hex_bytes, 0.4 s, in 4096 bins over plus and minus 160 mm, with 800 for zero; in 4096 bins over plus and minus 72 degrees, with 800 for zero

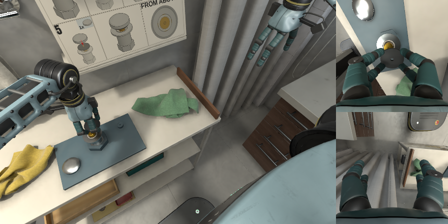R 317 344 472, 0 100 0, -82 0 -58, 112, tips 19 -66 131, 19 66 131, -19 66 131, -19 -66 131. L -252 506 302, 0 100 1, -24 -1 97, 30, tips 19 23 130, 19 -23 130, -19 -23 130, -19 23 130. Base. Camera 630, 0 82 57, 100 0 0

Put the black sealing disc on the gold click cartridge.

80080080080080080000080080080080080080080080080080080080085F7DB86E803806774DBF7F98148088007E08168007DE80280081780A800800800
